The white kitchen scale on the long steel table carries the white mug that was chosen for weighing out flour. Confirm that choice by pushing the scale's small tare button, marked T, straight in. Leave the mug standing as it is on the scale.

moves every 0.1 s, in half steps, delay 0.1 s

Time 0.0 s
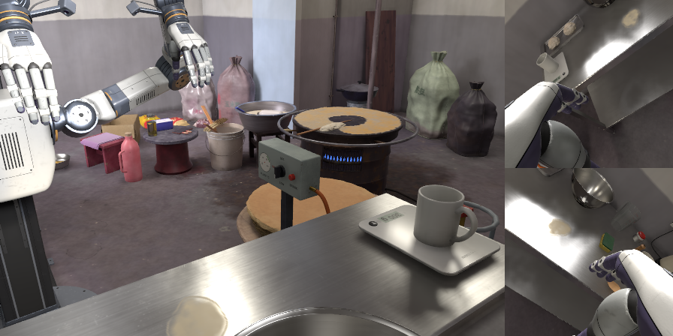C522 R408545437500600500557500418096t515488623i521606624m504606625r487607622l472604602e322531431 L458548523500600500443500582096t515512623i521394624m504394625r487393622l472396602e436555603

hold
B504500500
B514500500
B527499500
B540498499
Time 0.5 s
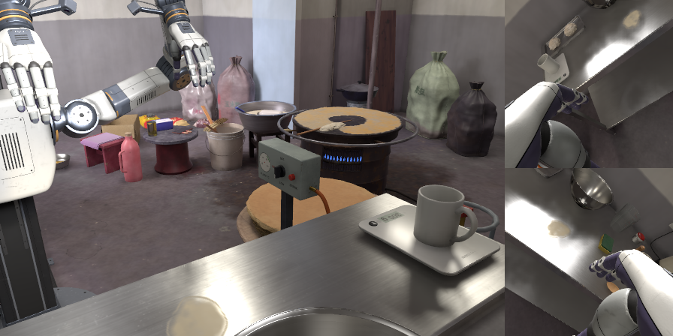C522 R409545435500600499557499418096t515488623i521606624m504606625r487607622l472604602e323531429 L460547520500600500443500582096t515512623i521394624m504394625r487393622l472396602e438555601

B551499499
B557499499
B560498499
B559499499
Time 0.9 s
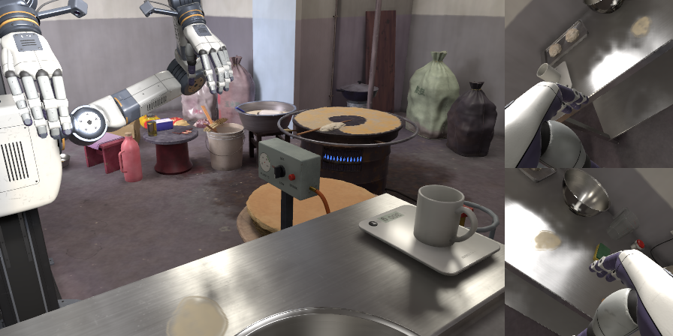C522 R422545415500600500557500418096t515488623i521606624m504606625r487607622l472604602e334531411 L473548500500600500443500582096t515512623i521394624m504394625r487393622l472396602e449555583

B557499500
B551498500
B541499499
B529500499
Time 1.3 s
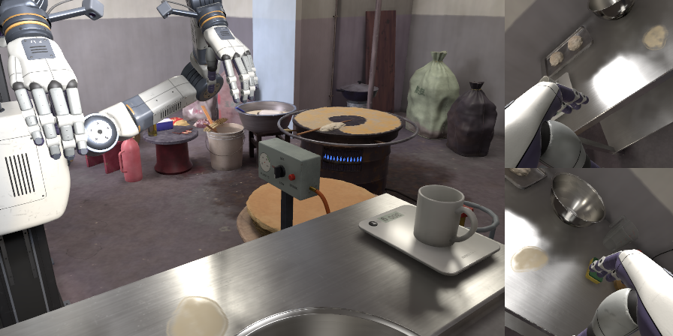C522 R435546394500600500557500418096t515488623i521606624m504606625r487607622l472604602e348531390 L486548479499600501443499582096t515512623i521394624m504394625r487393622l472396602e463555562

B516500500
hold
hold
hold
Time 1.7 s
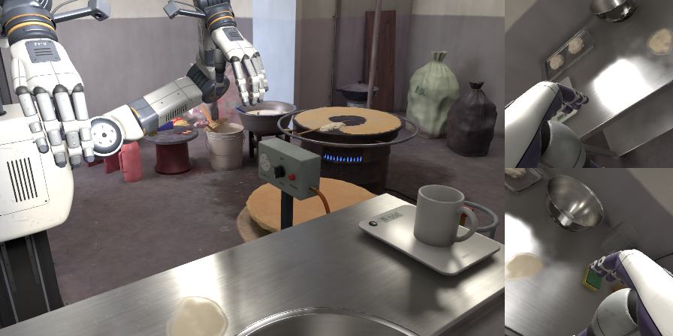C522 R438545390500600500557500418096t515488623i521606624m504606625r487607622l472604602e353531383 L489548475500600500443500582096t515512623i521394624m504394625r487393622l472396602e468555555

hold
hold
hold
hold
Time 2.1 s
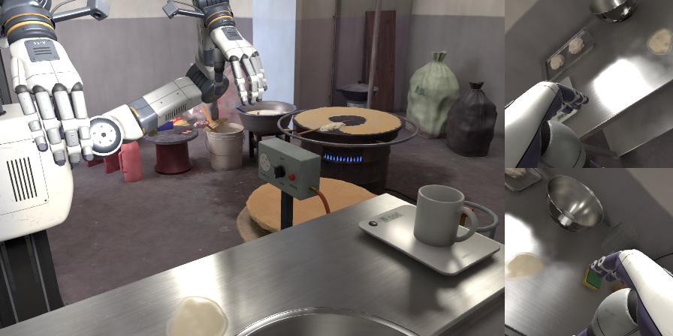C522 R438545389500600500557500418096t515488623i521606624m504606625r487607622l472604602e353531384 L489548475500600500443500582096t515512623i521394624m504394625r487393622l472396602e468555555

hold
Lt514491502i501494498m500497500
Lt545464498i502482491m500486497r499494498l499499499
Lt559435481i504473484m500477494r498484493l497496498
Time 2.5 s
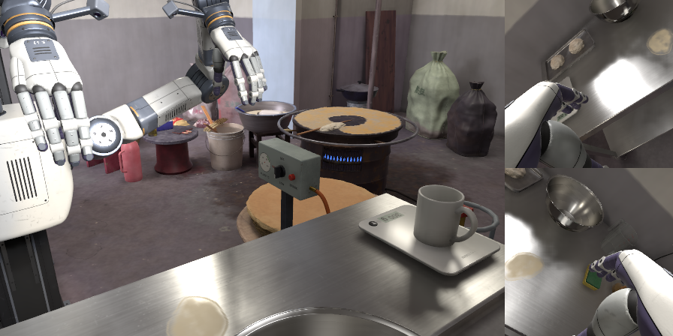C522 R438545389500600500557500418096t515488623i521606624m504606625r487607622l472604602e353531383 L489548475500600500443500582096t535500625i522388622m504388625r487392621l472396602e468555555

Lt539415461i504470477m500466485r496470483l493489492
Lt499420454i503482484m500472484l490481483
Lt479449470m500480484r497481485l492487488
Lt482478488m501492492r499491491
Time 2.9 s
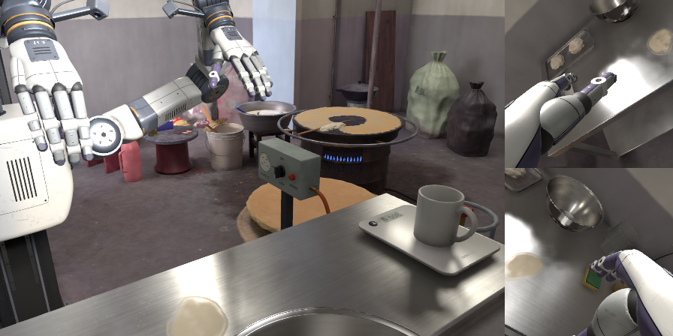C522 R438545389500600500557500418096t515488623i521606624m504606625r487607622l472604602e353531383 L489548475500600500443500582033t567404578i526360601m504352607r483361603l463380590e468555555

Lt493497500i497508508m500502502l498500499
Lt496512509i492535524m499538521r500518513l500506505
Lt490526513i491567527m500586510r503565520l504538517
Lt479538508i495578514m502594472r506595489l513571500
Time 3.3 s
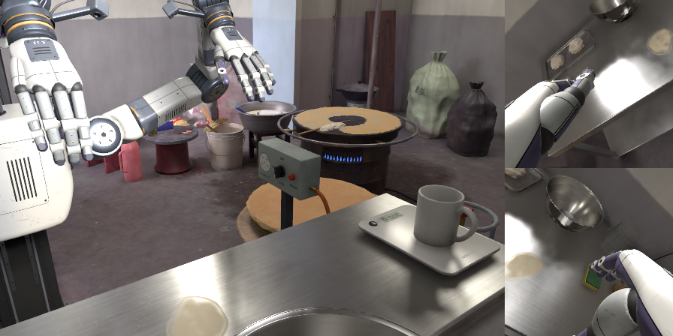C522 R438545389500600500557500418096t515488623i521606624m504606625r487607622l472604602e353531383 L489548475500600500443500582012t557406583i520382618m503375621r483369609l461385593e468555555

Lt468544495i499552502m503561453r507576453l515568470
Lt476531494i501522497r503535454l506539457
Lt486516496i500504499l505509474
Lt493505498i500504499m500501494r500501493l503501490
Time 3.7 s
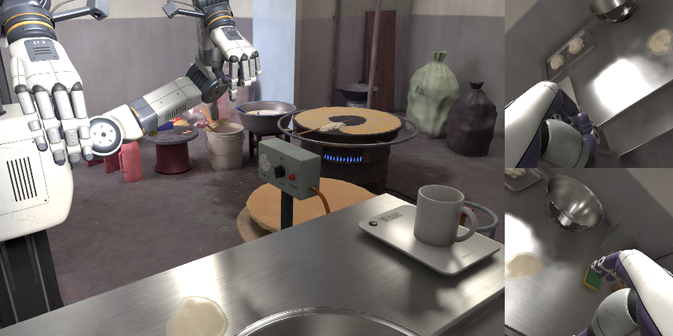C522 R438545389500600500557500418096t515488623i521606624m504606625r487607622l472604602e353531383 L489548475500600500443500582000t526452583i517447626m506456579r490460572l476461566e468555555

L502500500i500504499r500500495l501500496
L517504494498500498500t498502499i500504499m500500497l501500497
L538510486t499501499
L561518477495500497500
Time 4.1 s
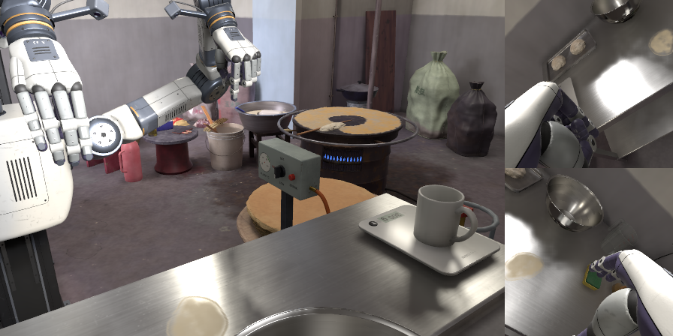C522 R438545389500600500557500418096t515488623i521606624m504606625r487607622l472604602e353531383 L491548474500600499443501582000t521455581i517451625m506456575r490460566l478461560e468555555

L578526471493500495500
L587532467491500494500
L593538466490500492500
L595542464490500492500
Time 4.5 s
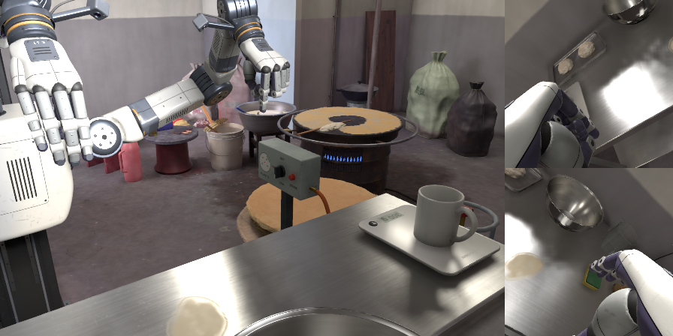C522 R438545389500600500557500418096t515488623i521606624m504606625r487607622l472604602e353531383 L508554467503600494443507582000t521455581i517452625m506456575r490460566l478462560e471556552

L593546464491500494500
L591548467490500492500
L589552467490498492500
L589558467490498492500
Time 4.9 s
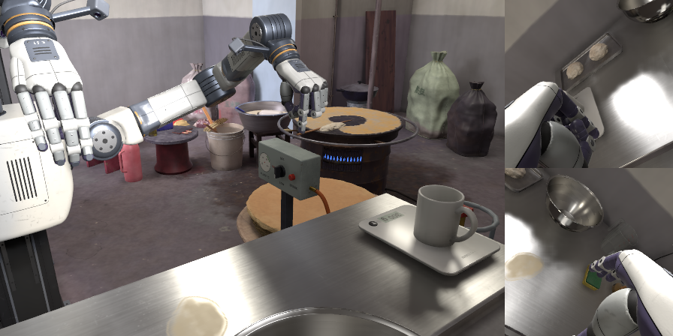C522 R438545389500600500557500418096t515488623i521606624m504606625r487607622l472604602e353531383 L527563460508599488444514582000t521455581i517452625m506456575r490460566l478462560e473557549

L587560467490500492500
L583564468490500492500
L581568469490500492500
L576572472490500492500
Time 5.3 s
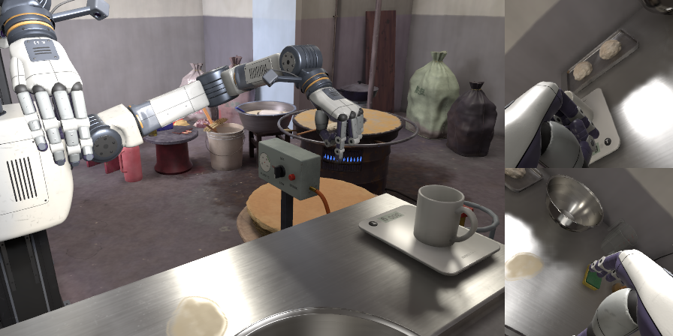C522 R438545389500600500557500418096t515488623i521606624m504606625r487607622l472604602e353531383 L546576453512598482445522580000t521455581i517452625m506456575r490460566l478462560e476556543

L570576473490500492500
L559576478491500494500
L543574483491500494500
L525558491
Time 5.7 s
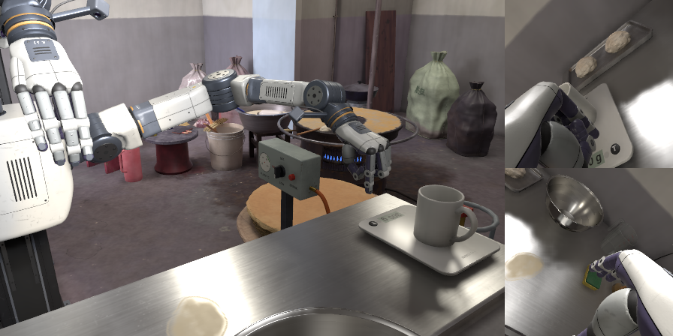C522 R438545389500600500557500418096t515488623i521606624m504606625r487607622l472604602e353531383 L559592448516596476446529579000t521455581i517452625m506456575r490460566l478462560e480558536

L511546496495498497500
L504524497
hold
L500500500
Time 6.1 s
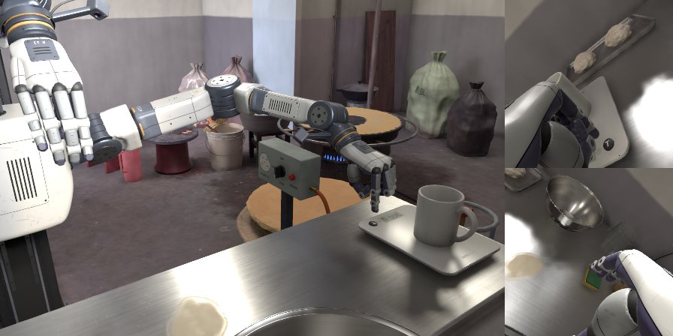C522 R438545389500600500557500418096t515488623i521606624m504606625r487607622l472604602e353531383 L562600447518595473446532578000t521455581i517452625m506456575r490460566l478462560e482561535

hold
hold
L500504500
L500508498
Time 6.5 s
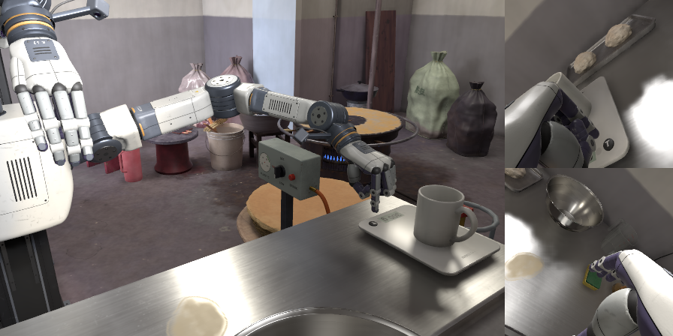C522 R438545389500600500557500418096t515488623i521606624m504606625r487607622l472604602e353531383 L562600447518595473446532578000t521455581i517452625m506456575r490460566l478462560e482561535

L498512498
L498512500
L500512500
L500512500
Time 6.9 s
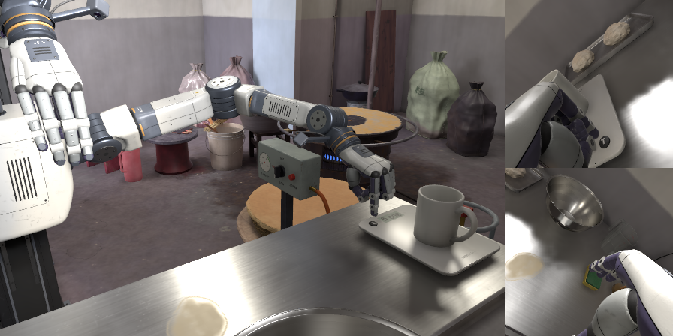C522 R438545389500600500557500418096t515488623i521606624m504606625r487607622l472604602e353531383 L562603447518595473446532578000t521455581i517452625m506456575r490460566l478462560e482562535

L500512500
L500512500
L500512500
L500512500
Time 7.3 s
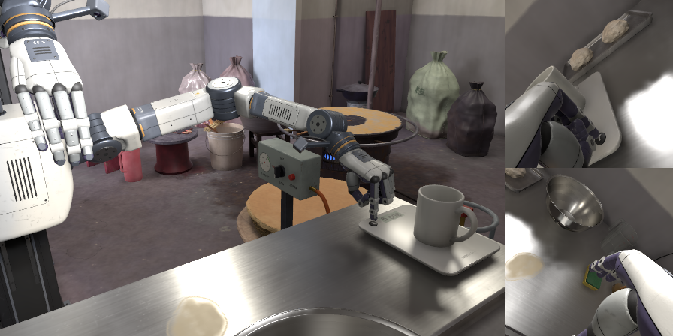C522 R438545389500600500557500418096t515488623i521606624m504606625r487607622l472604602e353531383 L562605447518595473446532578000t521455581i517452625m506456575r490460566l478462560e482563535

L500510500
L500508500
L500508500
L500510500
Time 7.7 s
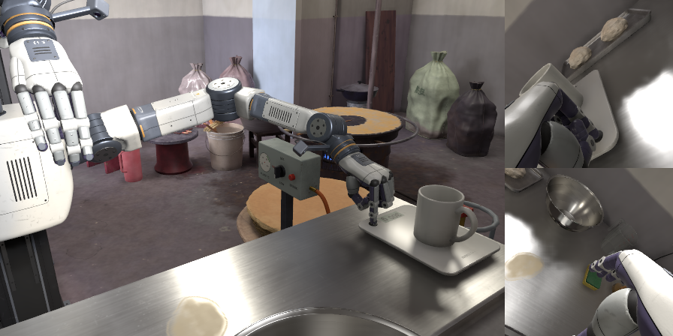C522 R438545389500600500557500418096t515488623i521606624m504606625r487607622l472604602e353531383 L562607447519595473446532578000t521455581i517452625m506456575r490460566l478462560e482563535

L500510500
L500500500
hold
Li500501500
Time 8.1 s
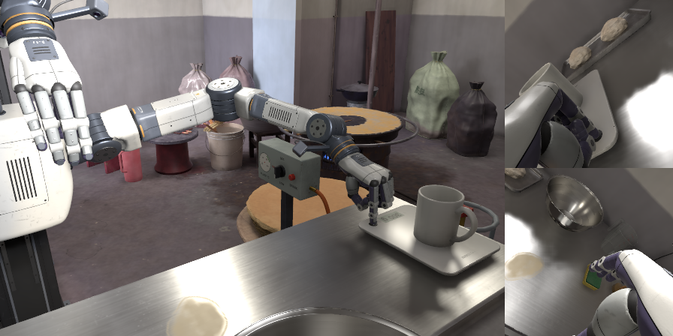C522 R438545390500600500557500418096t515488623i521606624m504606625r487607622l472604602e353531383 L562607447519595473446533577000t521455581i517452625m506456575r490460566l478462560e482564535

hold
L500502500
hold
L498494500
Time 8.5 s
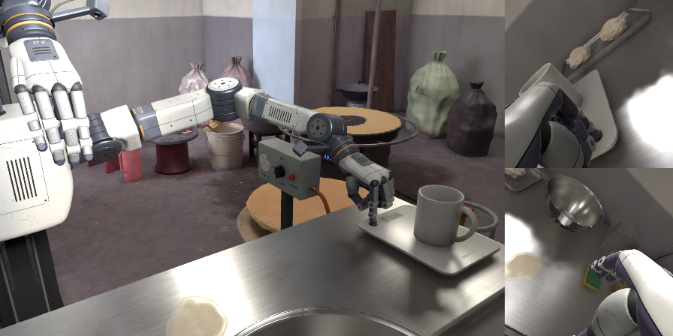C522 R438545389500600500557500418096t515488623i521606624m504606625r487607622l472604602e353531383 L562607447518595473446532578000t521456581i517452625m506456575r490460566l478462560e482563535

L498476502
L495454505
L488432511
L479422519
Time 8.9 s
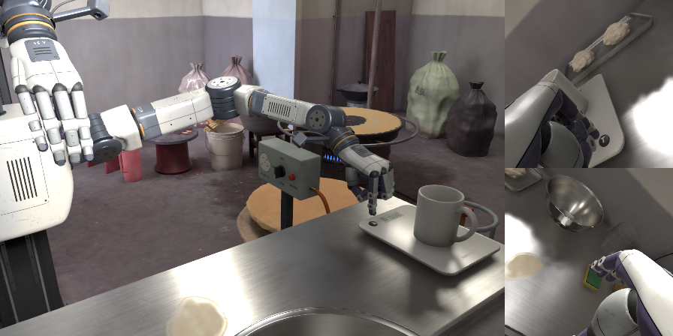C522 R438545389500600500557500418096t515488623i521606624m504606625r487607622l472604602e353531383 L561600447518595473446532578000t521456581i517453624m506456575r490460566l478462560e481562536

L471416528
L463418536
L456422542
L454432544
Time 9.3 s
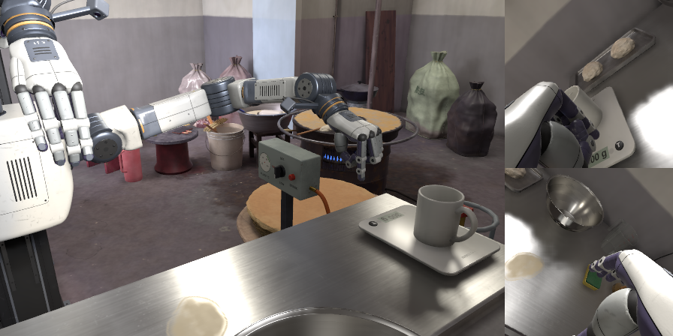C522 R438545389500600500557500418096t515488623i521606624m504606625r487607622l472604602e353531383 L553581455519595473446533577000t521456581i517453624m506456575r490460566l478462560e478565545

L456442544
L461454539
L469466529
L479480519
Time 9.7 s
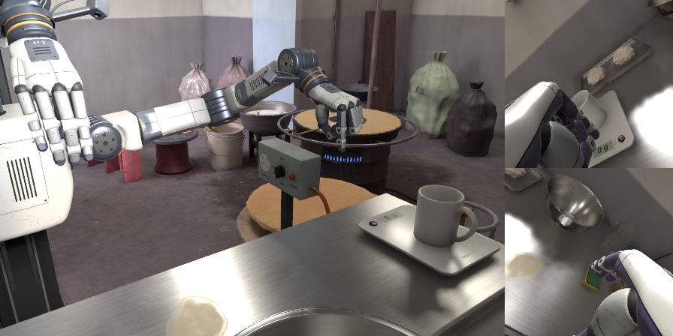C522 R438545390500600500557500418096t515488623i521606624m504606625r487607622l472604602e353531383 L545572462519594473446533577000t521456581i517453624m506456575r490460566l478462560e477572548

L489490508
hold
L500500500
hold
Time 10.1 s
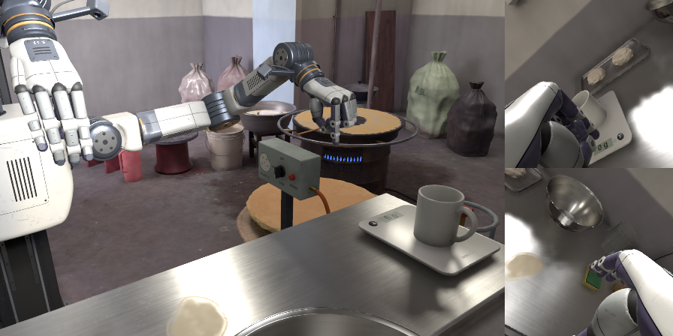C522 R438545389500600500557500418096t515488623i521606624m504606625r487607622l472604602e353531383 L543570464518595473446532578000t521456581i517453624m506456575r490460566l478462560e477575549

Lt500500501i500497501
Lt500500511i499486504m499500507r500500503
Lt497514534i499470505m499495527r500501519l501502510
Lt495540541i501455501m498469545r498480547l499494534
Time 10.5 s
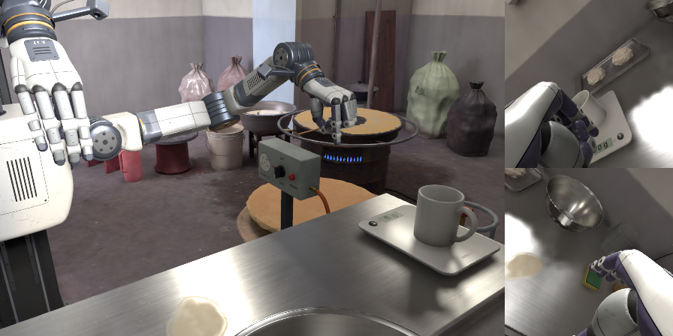C522 R438545389500600500557500418096t515488623i521606624m504606625r487607622l472604602e353531383 L543570464518595473446532578000t521456588i517445627m505457580r490461569l478462560e477575549

Lt495551528i501458497m501447539r497445550l495464547
Lt497539509i502475497m500452521r498442532l492437530
Lt499521499i502486497m499468505r500460508l496444506
Lt500509498i503491497m499484500r501483499l499470493
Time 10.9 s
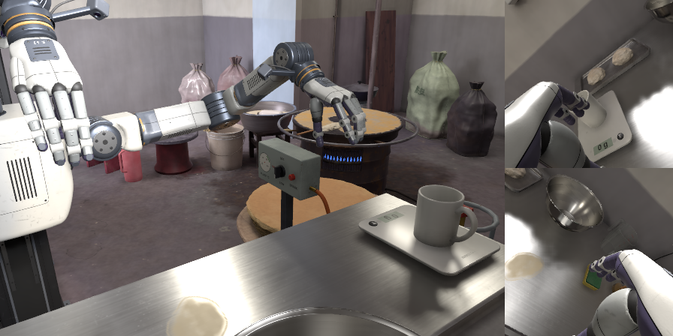C522 R438545389500600500557500418096t515488623i521606624m504606625r487607622l472604602e353531383 L544570464518595473446532578088t515506624i519401626m505405626r487408624l472414609e477575549

Lt500504499r500489498l501490495
Ll500497498
hold
Li500496499
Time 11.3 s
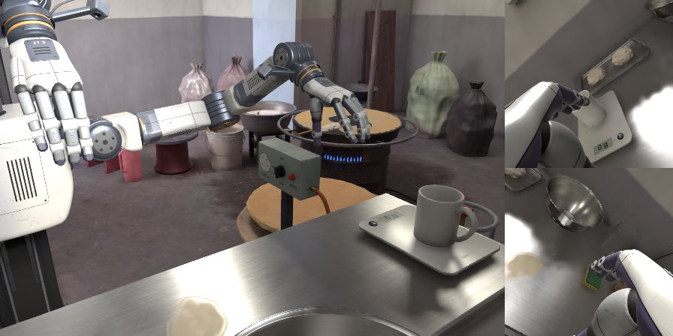C522 R438545389500600500557500418096t515488623i521606624m504606625r487607622l472604602e353531383 L544570464518595473446532578096t515512623i521398625m504394625r488394622l473399604e477575549

hold
hold
hold
hold
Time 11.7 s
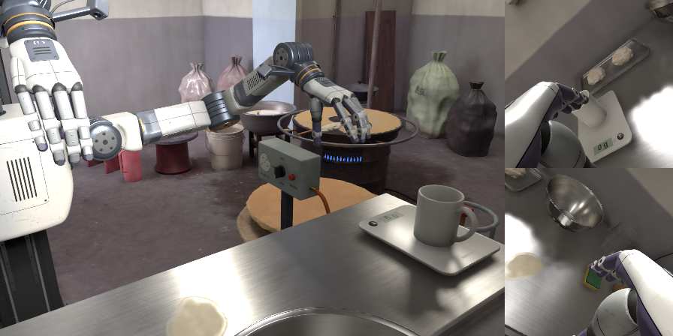C522 R438545389500600500557500418096t515488623i521606624m504606625r487607622l472604602e353531383 L543570464518595473446532578096t515512623i521394624m504394625r487393621l473399604e477575549

hold
hold
hold
hold
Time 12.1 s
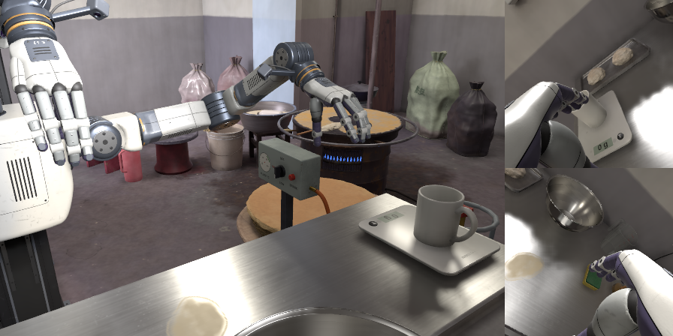C522 R438545389500600500557500418096t515488623i521606624m504606625r487607622l472604602e353531383 L543570464518595473446532578096t515512623i521394624m504394625r487393621l473399604e477575549

hold
hold
hold
hold
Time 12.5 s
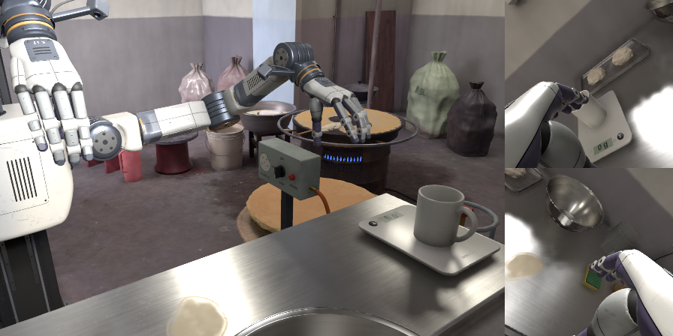C522 R438545389500600500557500418096t515488623i521606624m504606625r487607622l472604602e353531383 L543570464518595473446532578096t515512623i521394624m504394625r487393621l473399604e477575549

hold
hold
hold
hold
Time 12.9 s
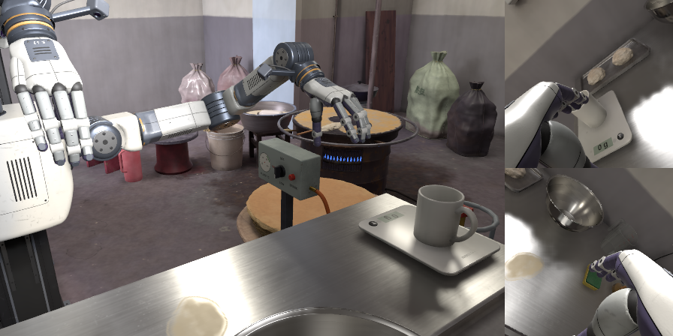C522 R438545389500600500557500418096t515488623i521606624m504606625r487607622l472604602e353531383 L543570464518595473446532578096t515512623i521394624m504394625r487393621l473399604e477575549

hold
hold
hold
hold
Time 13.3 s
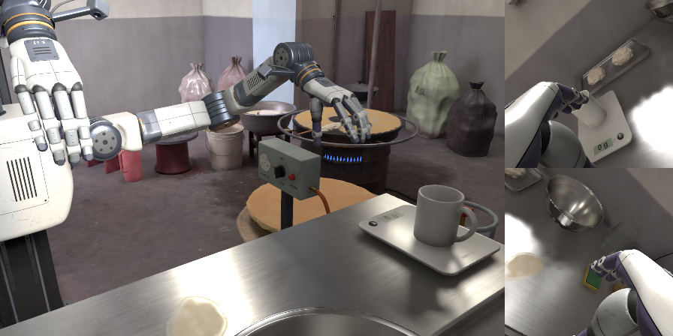C522 R438545389500600500557500418096t515488623i521606624m504606625r487607622l472604602e353531383 L543570464518595473446532578096t515512623i521394624m504394625r487393621l473399604e477575549

hold
hold
hold
hold
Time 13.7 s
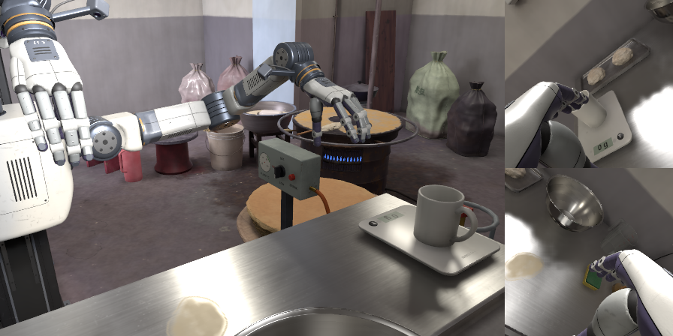C522 R438545389500600500557500418096t515488623i521606624m504606625r487607622l472604602e353531383 L543570464518595473446532578096t515512623i521394624m504394625r487393621l473399604e477575549

done
